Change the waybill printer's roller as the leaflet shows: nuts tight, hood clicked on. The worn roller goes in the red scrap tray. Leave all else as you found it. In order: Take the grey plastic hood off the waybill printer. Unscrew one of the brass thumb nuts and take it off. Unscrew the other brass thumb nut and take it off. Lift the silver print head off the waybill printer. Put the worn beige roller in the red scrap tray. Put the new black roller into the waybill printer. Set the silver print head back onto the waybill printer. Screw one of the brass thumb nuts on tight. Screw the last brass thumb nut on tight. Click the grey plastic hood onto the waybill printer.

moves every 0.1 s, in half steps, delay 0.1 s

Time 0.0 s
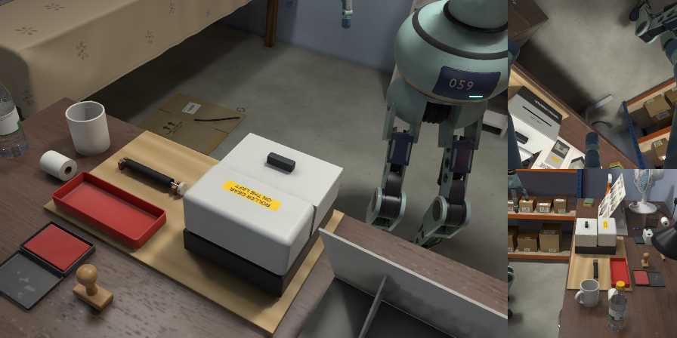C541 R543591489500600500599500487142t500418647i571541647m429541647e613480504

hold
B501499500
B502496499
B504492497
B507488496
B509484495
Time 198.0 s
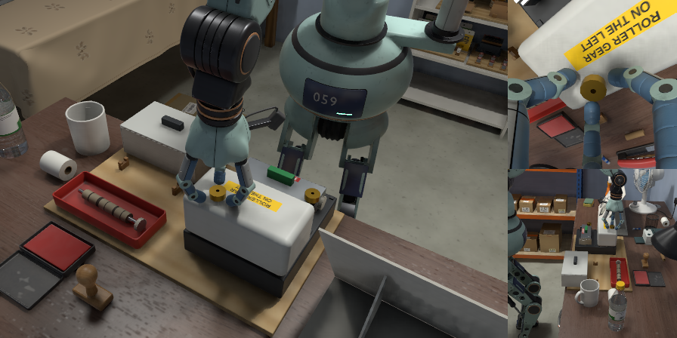C541 R492622377497600508494508400037t500474647i523513647m477513647e527507433

hold
Rt500506500i495498500m505497500
hold
Rt500506500i495498500m505497500
Rt500506500i495497500m505497500
Rt500506500i495497500m505497500
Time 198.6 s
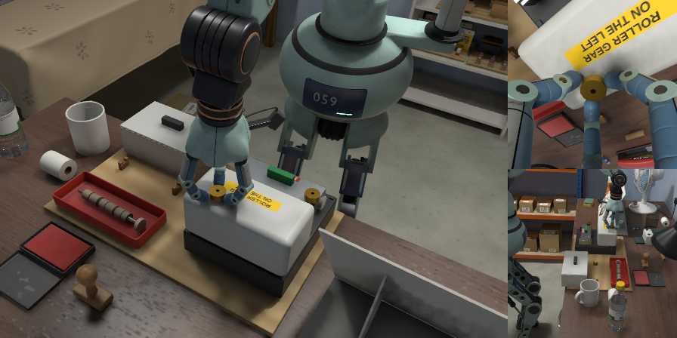C541 R492622377497600508494508400025t500480647i518511647m482510647e527507433

Rt500501499i499499499m502499499
Rt500506497i493496496m508496496
Rt500511494i487492492m514492492
Rt500514493i483490490m517490490
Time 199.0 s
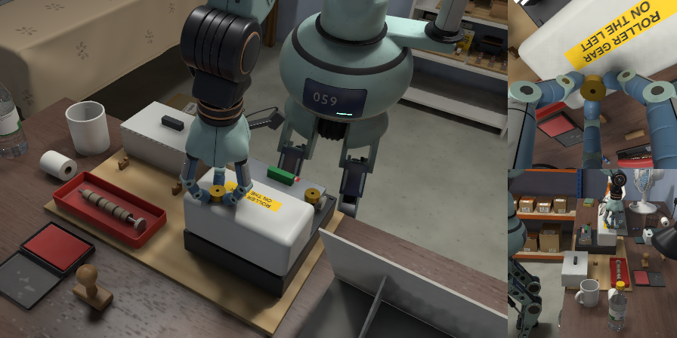C541 R492622377497600508494508400023t500481647i517510647m483509647e527507433

Ri483490491
hold
hold
R500488504500492500500
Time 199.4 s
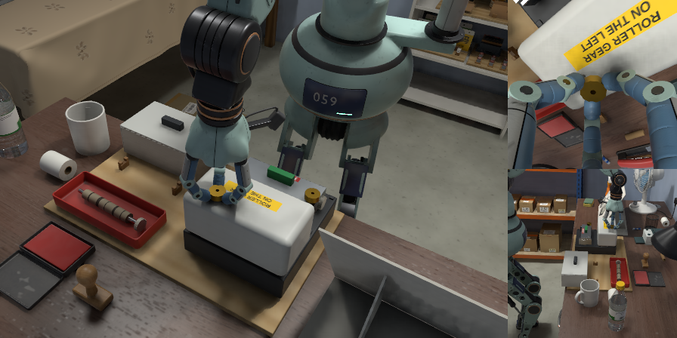C541 R492622377497600508494508400021t500483646i517510646m484509646e527507433

R503480510500480500500
R508484521500452500500
R512494535498424500500
R515498543500410500500
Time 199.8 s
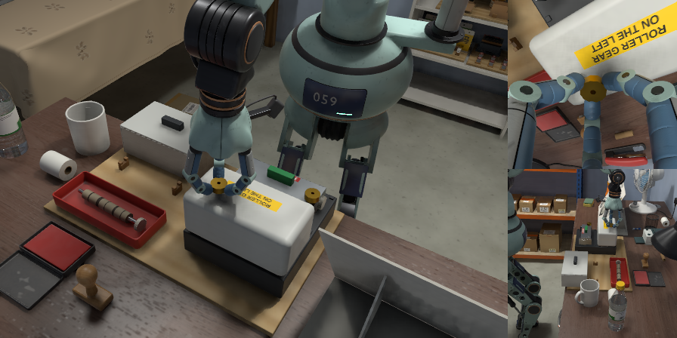C541 R493619380495600506521507402021t500483646i517510646m484509646e529502437

R515500543500406500500
R515500543500404500500
R515500545502402502500
R515500545502404502500
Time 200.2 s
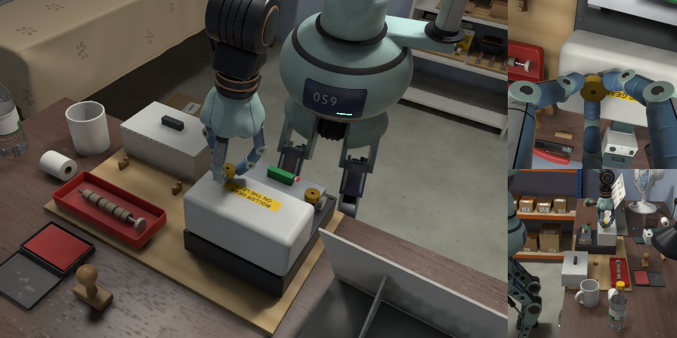C541 R495619389493600502574507433021t500483646i517510646m484509646e531497442

R513500545502404500500
R513498545502404500500
R513498543500404500500
R513500543500406500500
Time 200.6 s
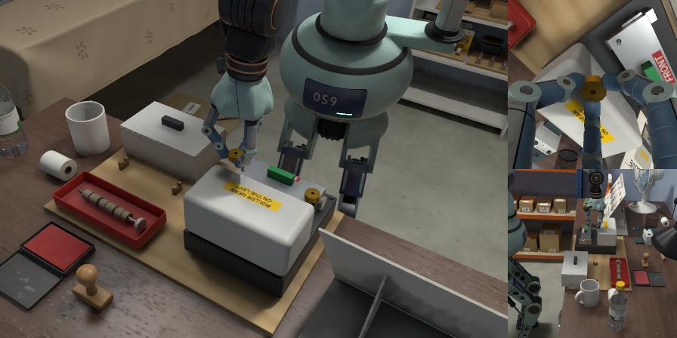C541 R498619398493600497600507498021t500483646i517510646m484509646e533491448

R513502539500416500500
R507510527500440502500
R504518514500470502500
R502516504500488500500
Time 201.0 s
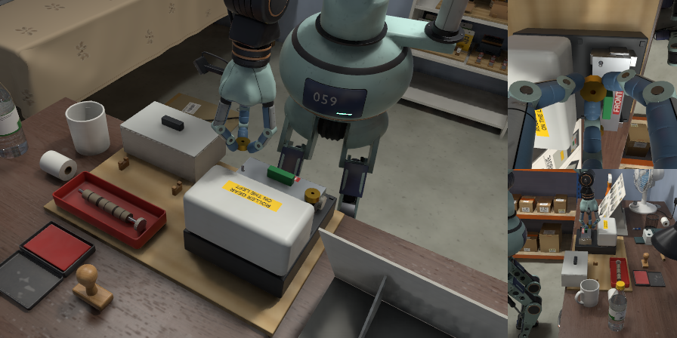C541 R501621406495600493582508557021t500483646i517510646m484509646e533488452

R500506500
hold
hold
R500514500500494500500
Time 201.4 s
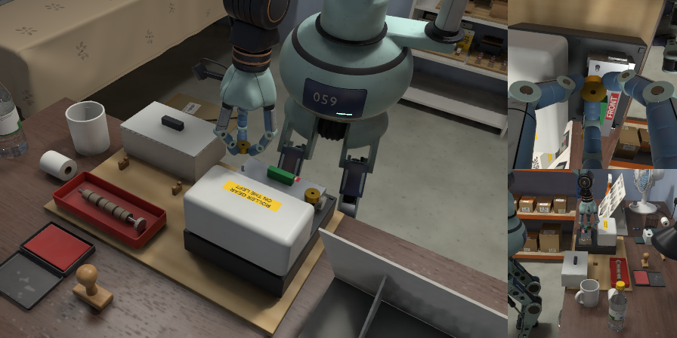C541 R501622407496600493580508559021t500483646i517510646m484509646e533489452

R500530502500488502500
R500534502500490502500
R502530502500494500500
R502524502
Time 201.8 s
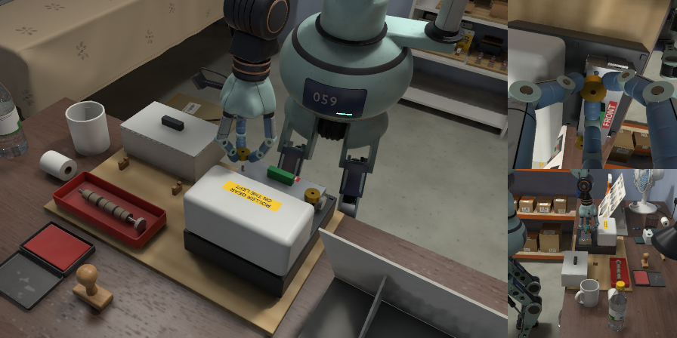C541 R501627407495600493577508564021t500483646i517510646m484509646e531491449

R500518500
R500516500
R500516500
hold
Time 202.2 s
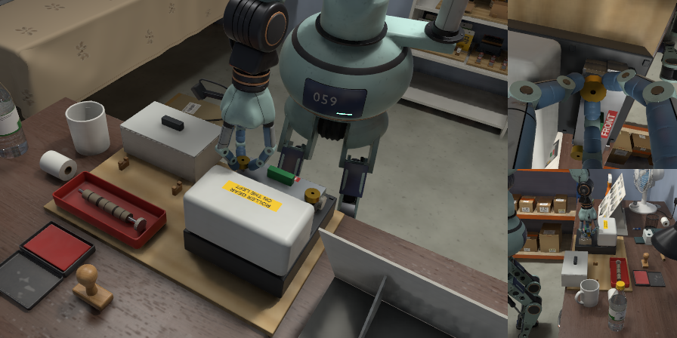C541 R501632407496600493576508565021t500483646i517510646m484509646e529494446

hold
hold
hold
R500500500498504500500
R500500500498530498500
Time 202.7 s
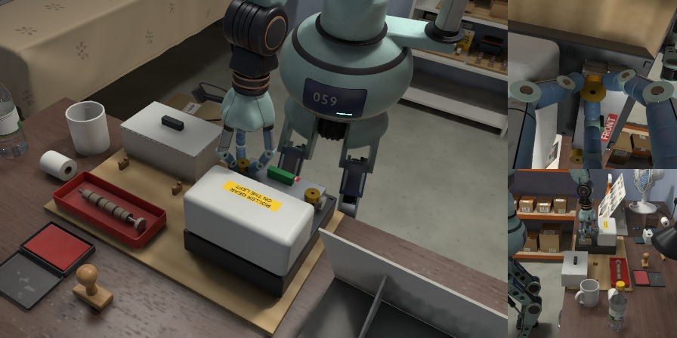C541 R501633407496600493576508565021t500482646i516510646m484509646e529494446

R500500500498560496500
R500500500497588492500
R500500500495608491500
R500500500495618491500i483492492
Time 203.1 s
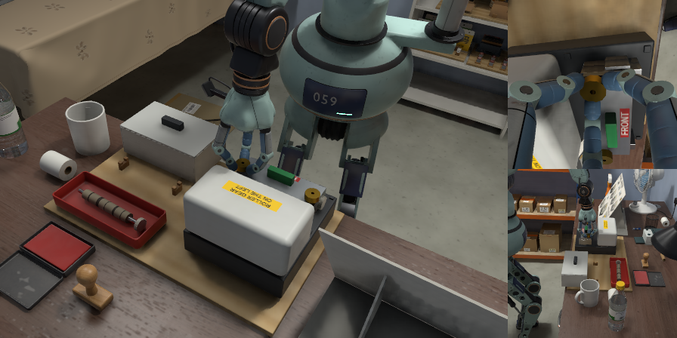C541 R501633407496600493595506529021t500482646i517509646m484509646e529494446

R500500500495616491500
R500502500495616491500
R500502500493618491500
R502500498493620491500
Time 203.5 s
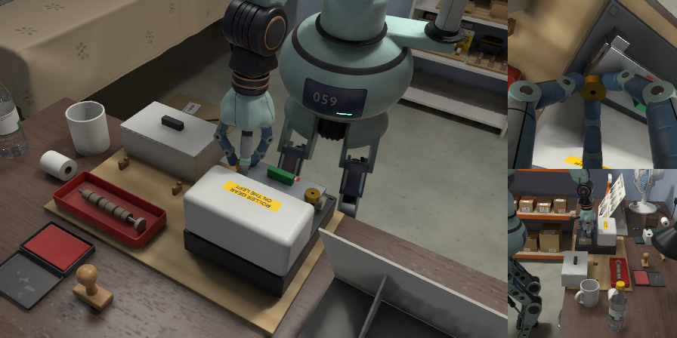C541 R501633407496600493577499436020t500483646i517510646m484509646e529494446

R502500498495620491500
R500500498495618491500
R500500498493620491500
R500500498493618491500
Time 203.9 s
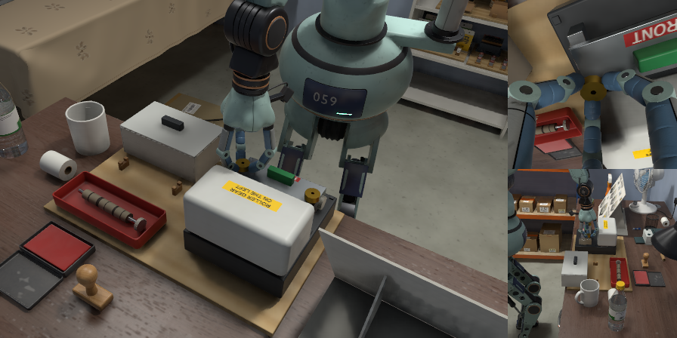C541 R501633407496600493509493401020t500483646i517510646m484509646e529494446

R500502498493620491500
R500502496493618491500
R500500496493618491500
R500500496493616491500
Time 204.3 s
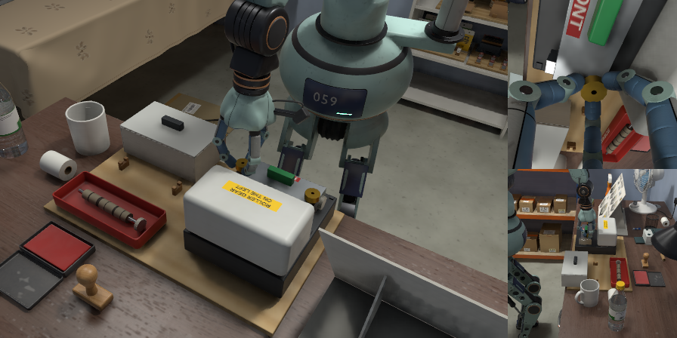C541 R502633407496600493421492440020t500483646i517510647m485509646e529494446

R498502496493620491500t500512495i482492490m516489490
R498502496493618491500
R498500496493618491500
R498500498493618491500
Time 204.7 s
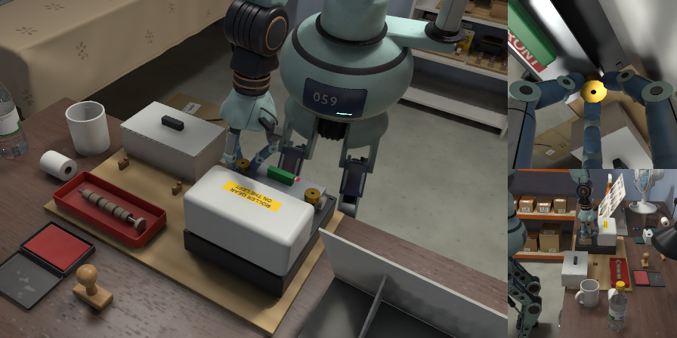C541 R502633407496600493401497513020t500482646i516510647m484509646e529495446

R498502498495620491500
R498502498495620491500
R498500498493618493500
R498500498493620493500m516491492
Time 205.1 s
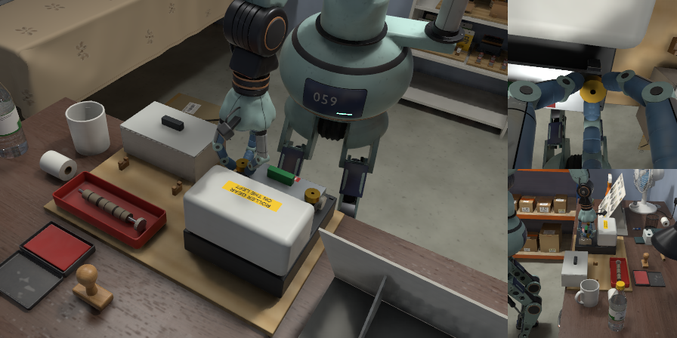C541 R502633407496600493448504585020t500482646i516510646m484508646e529495446

R498502498495614491500
R498502500495598493500
R500500500497576494500
R500500500498542496500i485491491
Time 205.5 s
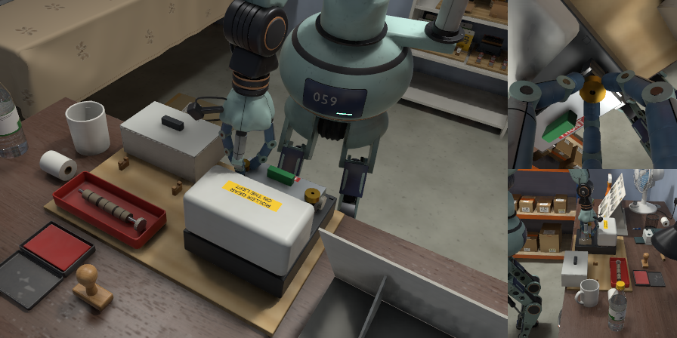C541 R501633407496600492528509596021t500482646i515510646m484508646e529495446

hold
R500502500500502500500
hold
hold
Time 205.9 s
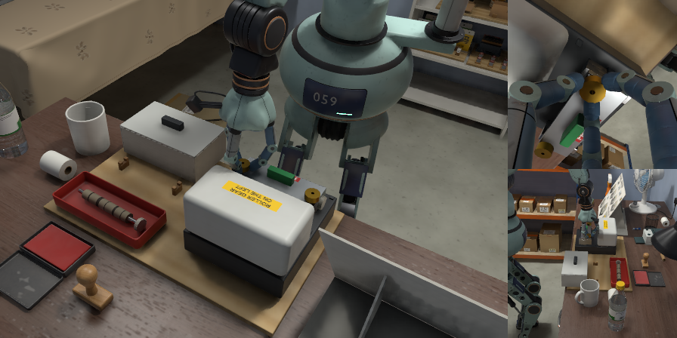C541 R501633407496600492546509589021t500482646i516510646m484509646e529495446

Rt500510496i488493494m512493494
Rt500503498i496498498m504497498
Rt500499500i501501500m499500500
Rt500497500i502502500m497502500
Rt500497500i502501500
Ri502501500
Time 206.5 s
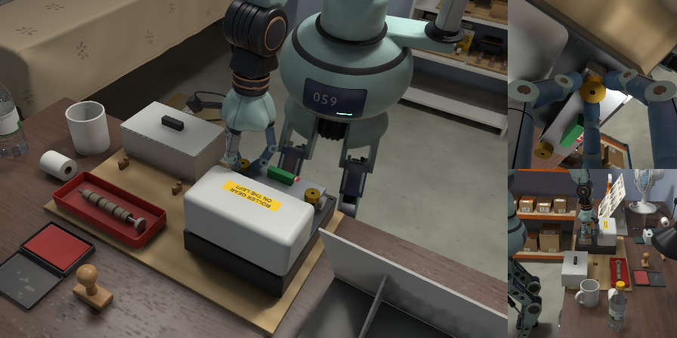C541 R501633407496600492546509589026t500479647i518511646m482510646e529495446

R500498500500496500500t500498500i501500500
R500494500500472504500
R500490500503442506500
R500490500505412507500
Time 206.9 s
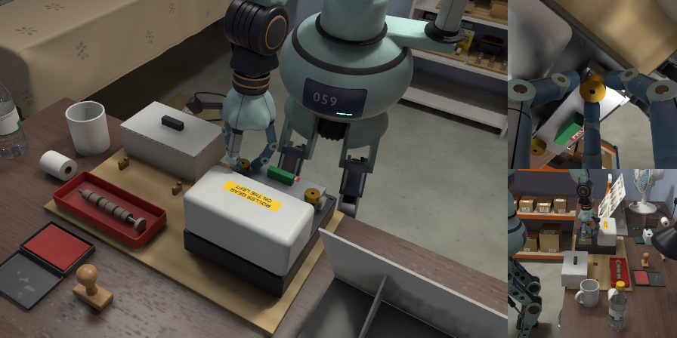C541 R501632407496600492525509596029t500477647i519511646m481510646e529494446

R500492500505392507500m499501500
R500496500505386509500i501500500
R500498500505386509500
R500500500505382509500
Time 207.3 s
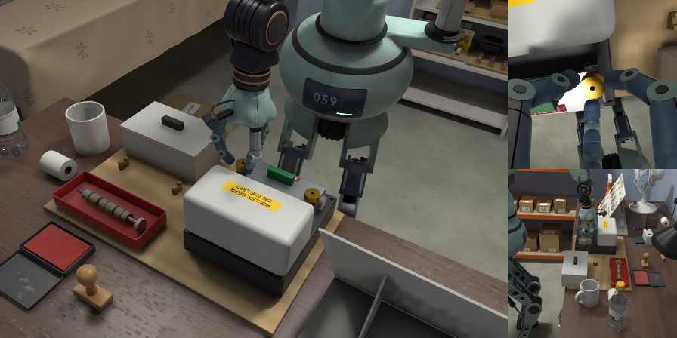C541 R501631407495600492454505589030t500477647i520511646m480511646e530493447

R500500498505382509500
R500500500505384509500
R500500500505384509500
R500500500505384509500
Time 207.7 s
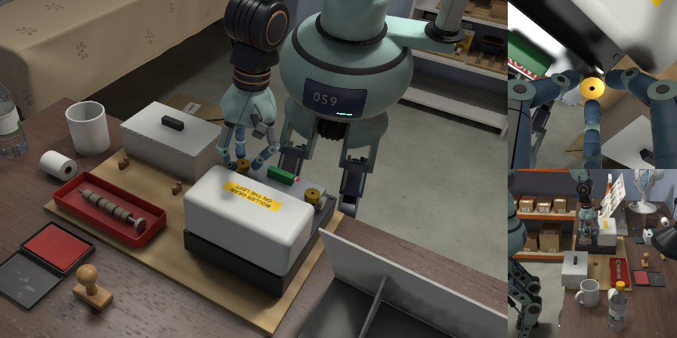C541 R501631407496600492400496509030t500477647i519511646m480511646e530493447

R500500500505384509500i501500501
R500502500507384509500
R500502500507382509500
R500500500505384509500
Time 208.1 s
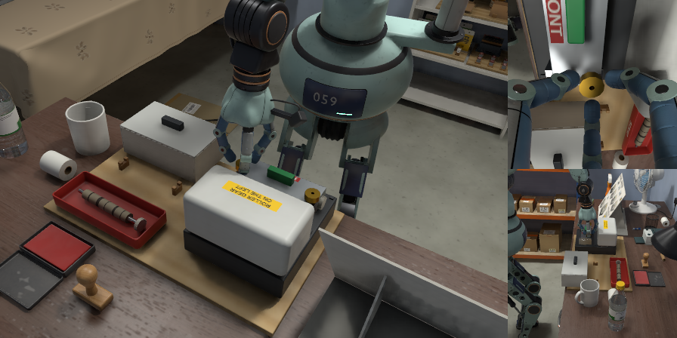C541 R501631407496600493423492437030t500477647i520511647m480511646e530493447

R500500500505384509500
R500500500505382509500
R500500500505382509500
R500500500505384509500
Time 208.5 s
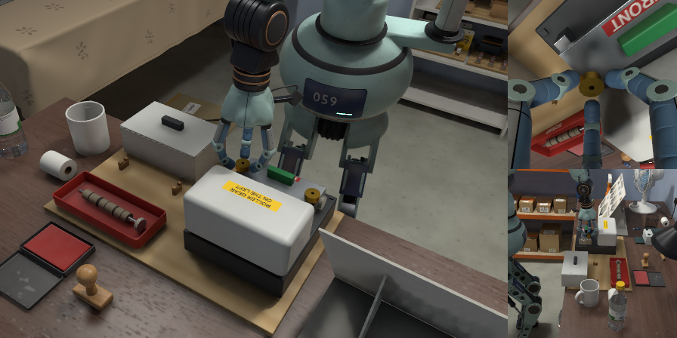C541 R501631407496600492510493401030t500477647i520511647m480511646e530493447

R500500500505382509500
R500500500505384509500
R500500500505384511500
R500500500505382511500
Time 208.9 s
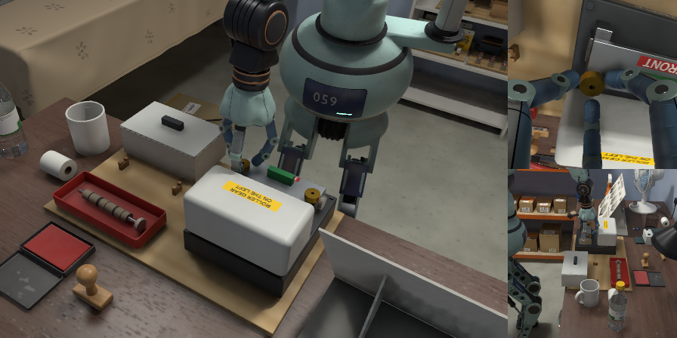C541 R501631407496600492584499446030t500477647i520511647m480511646e530493447

R500500500507384509500
R500504500507384509500
R500508500505386509500
R500508500503404508500
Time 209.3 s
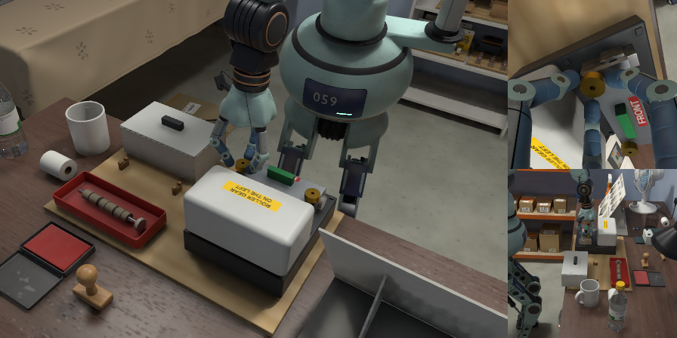C541 R501632407496600493598506519030t500477647i520511647m480511646e529494447

R500506500503424506500
R500504500502458504500
hold
hold
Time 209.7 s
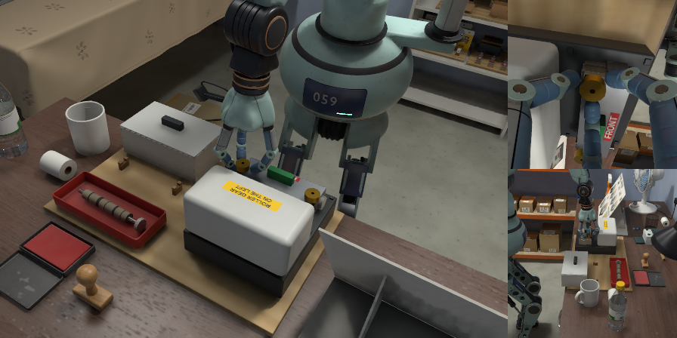C541 R501633407496600493579508561030t500477647i520511647m480511646e529494446

hold
Rt500505500i495497500m503498501
hold
Rt500505500i495497500m504498500
Rt500500499i499500500m505497500
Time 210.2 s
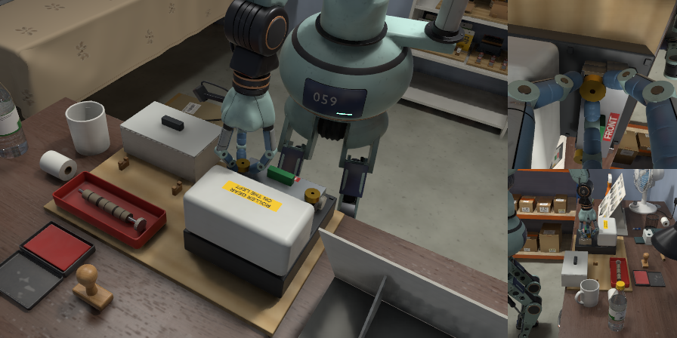C541 R501633407496600492579508561025t500480647i518510648m482510647e529494446

Rt500502499i497499498m502499499
Rt500507497i491495495m507496496
Rt500511496i486492493m512494494
Rt500511496i486492493m512494494
R500500500500516498500
R500500500498544496500
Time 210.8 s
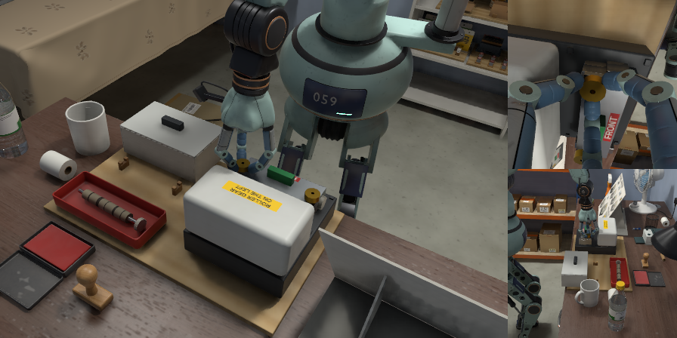C541 R501633407496600493580508560021t500482647i517510647m484509646e529494446

R502500500495574494500m511493494
R502500502495598493500
R500500502495610491500i485493493m511492494
R500500500495616491500t500512495i484492493m513491493
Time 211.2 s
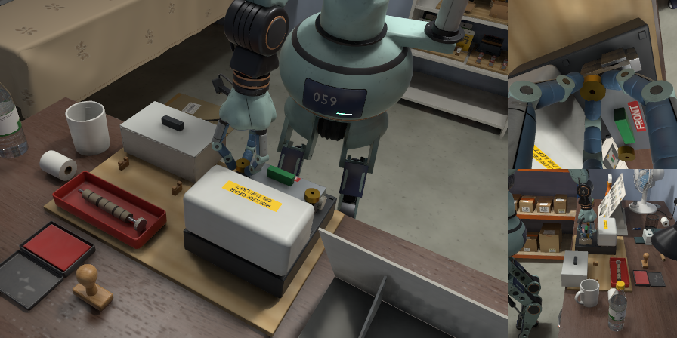C541 R501633407496600492600505504021t500482647i517509647m484509646e529494446

R502500500495620491500t500513494i482491491m515490492
R502500500495620491500m516490491
R500500500495616489500
R500500500493614489500t500513494
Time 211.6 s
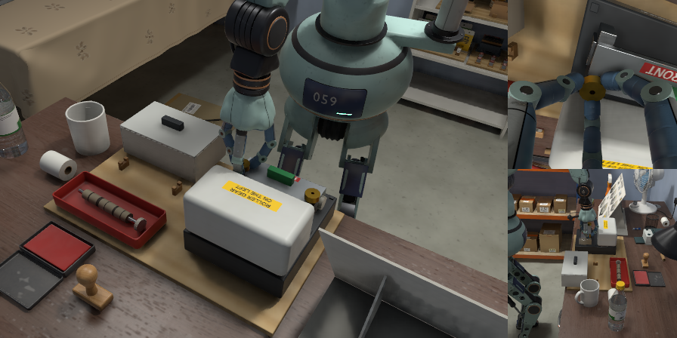C541 R501633407495600493566498425021t500482647i516509647m484509647e529494446

R502500498493618491500
R502500498495620491500
R500500498495616491500
R500500498493616491500
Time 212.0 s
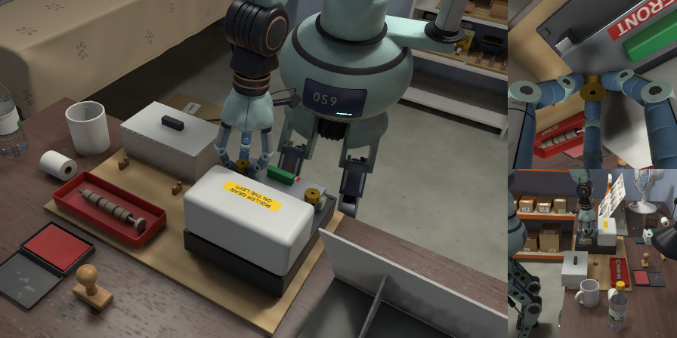C541 R501633407496600493483492402021t500482646i516509647m484510647e529494446

R500500498493616491500
R500500498493616491500i482491490m516488490
R500500498495616491500
R500500498495618491500
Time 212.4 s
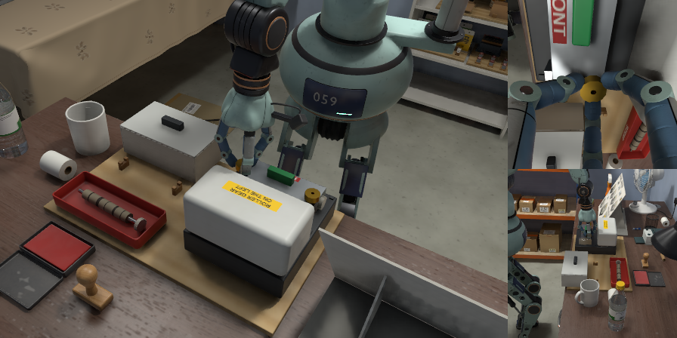C541 R502633407496600493413493451021t500482646i517509647m484510646e529494446

R500500498493618491500
R500500498493616491500
R500500500493616491500
R500500500495618491500
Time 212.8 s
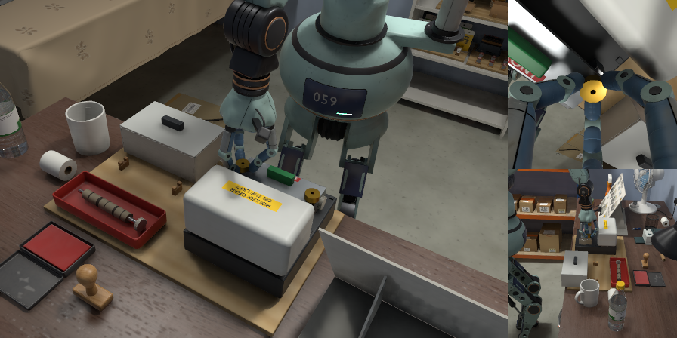C541 R502633407496600493407499536020t500482646i517509647m484509646e529495446

R500500500495618491500
R500500498495616493500i481492490m514489491
R500500500495616493500
R500500500493618491500
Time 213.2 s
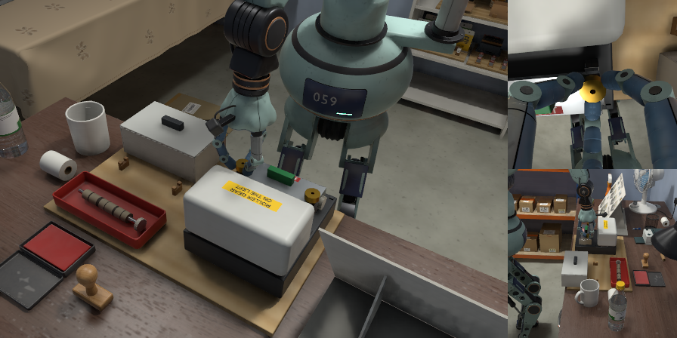C541 R502633407496600493479506598021t500482647i517509647m484509646e529495445

R500500500495606493500
R500500500495590493500
R500500500498560496500
R500498500500526498500
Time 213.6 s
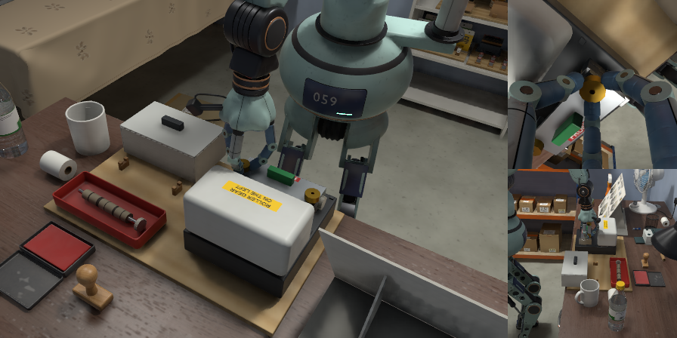C541 R501633407496600492540509591021t500482647i516509647m484509646e529495446

Rt500512495i485493493m512491494
Rt500510495i487494494m510492495
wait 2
Rt500508497i490496496m508494497
Rt500503499i497498499m503498499
Rt500499500i501500500m499500500
Rt500497500i503502500m497501500
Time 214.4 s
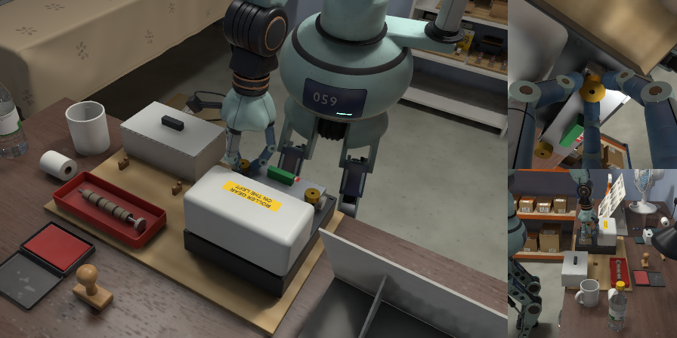C541 R501633407496600493545508589023t500481647i517509647m483509647e529495446

Rt500496500m497502500
hold
Ri501501500m499501500
hold
R500500500500496500500
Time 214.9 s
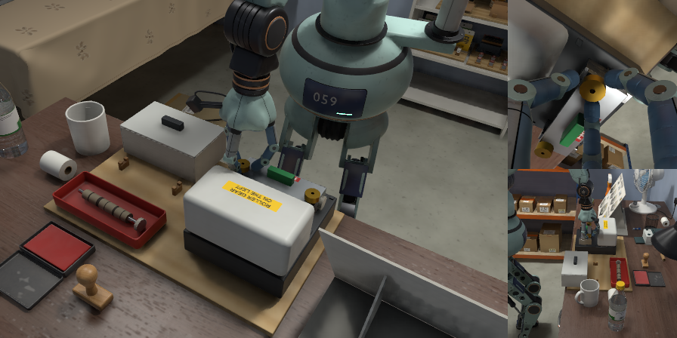C541 R502633407496600493545508589030t500477647i520511647m480511647e529494446

R500498500500472502500
R500494500503442506500
R500490500503412508500
R500492500505392509500
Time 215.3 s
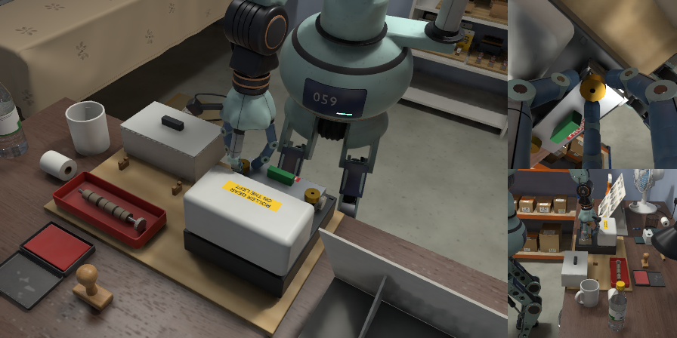C541 R501632407496600492516508598030t500476647i520511647m480511647e529494446

R500496500505384509500i500500499
R500498500505384509500m500501500
R500500500505382509500
R500500500505382509500
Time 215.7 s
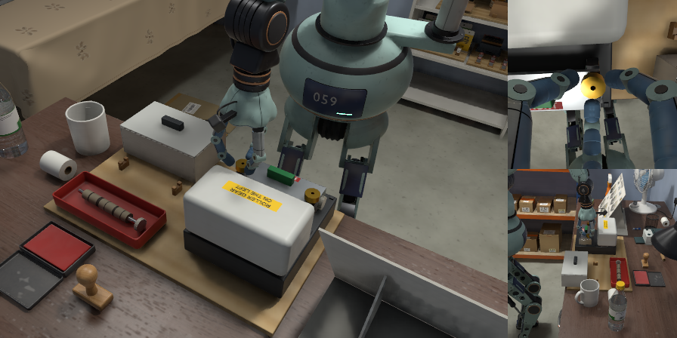C541 R501631407496600492444504583030t500476647i520511646m480511647e530493447

R500500500505384509500
R500500500507382509500
R500500500507384509500
R500500500505382509500
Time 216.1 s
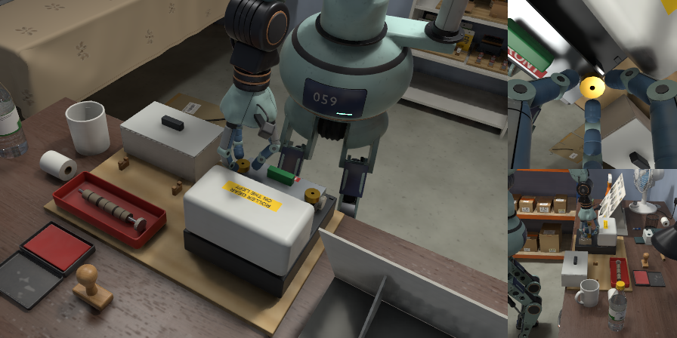C541 R502631407496600493401496510030t500476647i520511646m480512647e530493447

R500500500505384509500
R500500500505382509500
R500500498505382509500
R500500500505384509500
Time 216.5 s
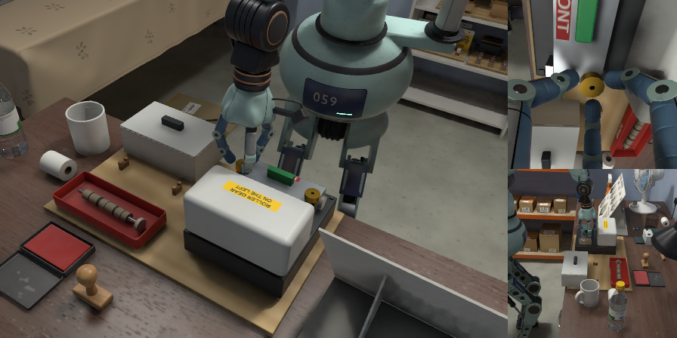C541 R502631407496600492431491429030t500476647i520511646m480512647e530493447

R500502500507382509500
R500500500507384509500
R500500500505384509500
R500500500505384509500
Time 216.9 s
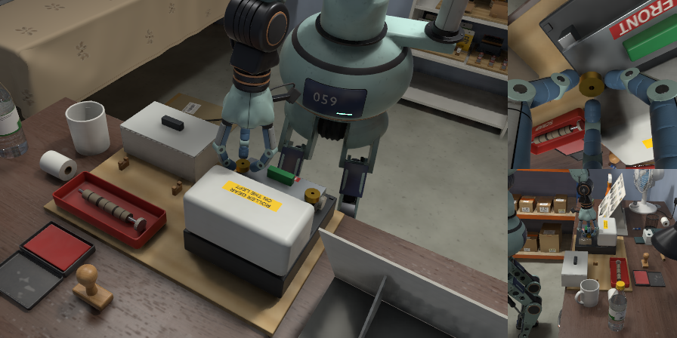C541 R502631407496600493512493401030t500476647i520511646m480512647e530493447

R500500500505382509500
R500500498505380509500
R500500500505382509500
R500502500505382509500
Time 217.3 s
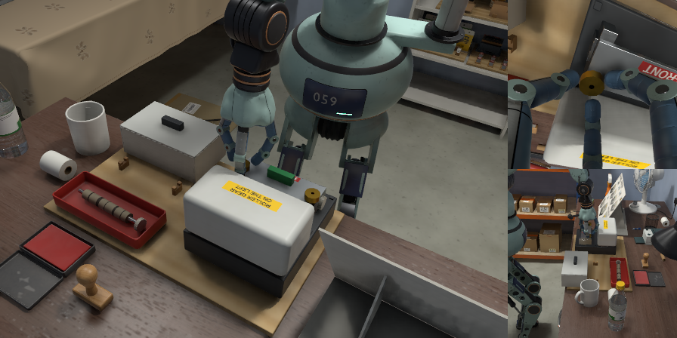C541 R502631407496600492584499446030t500476647i520511646m481512647e529493447

R500504500505384509500
R500506500505386509500
R500508500505402509500
R500508500503426508500
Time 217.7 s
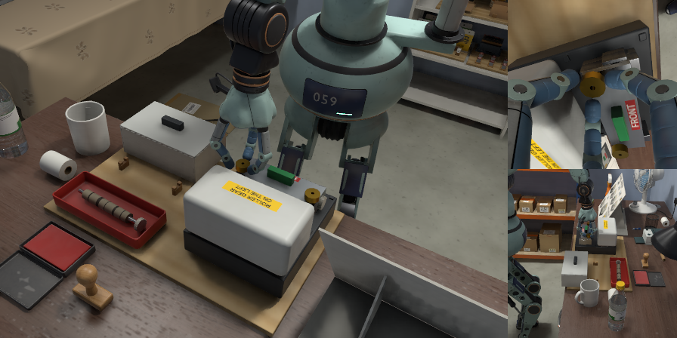C541 R502632407496600492595506531030t500476647i520511646m480512647e529494446

R500504500500458504500
hold
R500500500500498500500
R500500500
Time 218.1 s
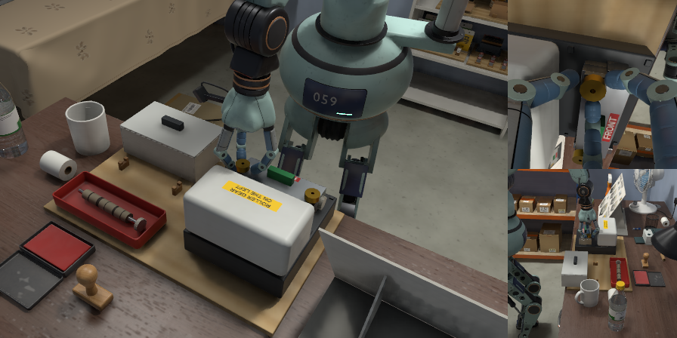C541 R502633407496600492578508562030t500476647i520511646m480512647e529494446

Rt500506499i497498500m504497500
hold
Rt500506500i496498501m504497500
Rt500500499i501501500m502499500
Rt500505498i494497497m506497497
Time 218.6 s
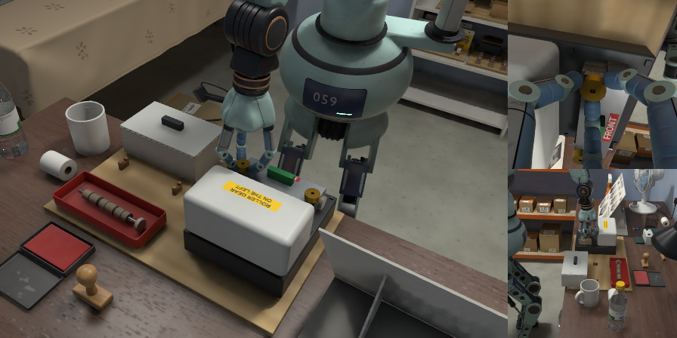C541 R501633407496600492578508562024t500480647i518511647m483510647e529494446

Rt500510495i488493493m512493493
R500500500500504500500
R500500500500530498500i489493495m511494495
R500498500497560494500
R500498500495588493500
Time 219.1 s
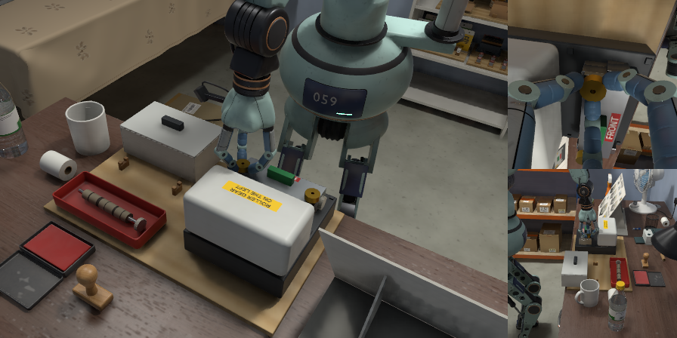C541 R502633407495600493583508555022t500482646i518510646m485509646e529495445

R500500502495608491500i488494494m510492494
R500500502495616491500t500511495i486494493m511491493
R500500502495618491500t500512495i484493493m513490492
R500498500495618491500t500513494i484493492m514490491
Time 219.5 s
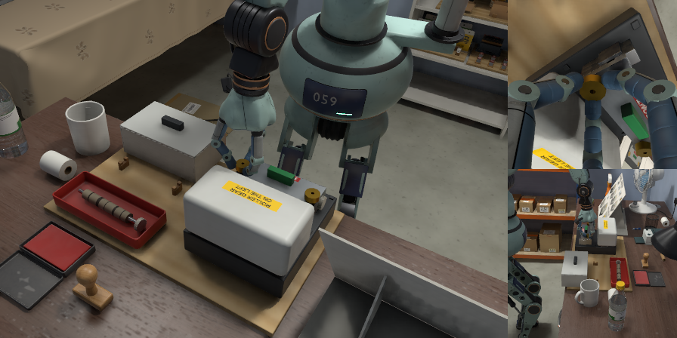C541 R501633407496600492596502471021t500482646i517509646m485509646e529495446

R502498500495618491500
R502500500495618491500
R502500500493616491500
R502498500493616491500
